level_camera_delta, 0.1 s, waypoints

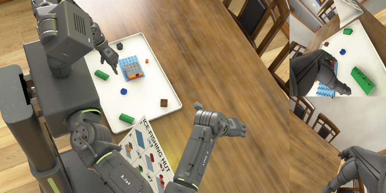R 300 1181 523, 0 100 0, 93 0 36, 81, tips 13 -10 103, 18 89 104, 3 90 105, -11 90 102, -24 88 86. L -111 1550 1005, 0 100 0, -77 0 63, 52, tips 13 5 105, 12 -83 106, 6 -37 62, -8 -33 55, -18 -33 50. Base. Camera 2377, 3 88 48, 100 -3 0

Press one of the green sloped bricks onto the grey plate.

R500500500500500500500 L468510496500484500499t500500500i500500500m500500500r500500499l500500500 B500500500
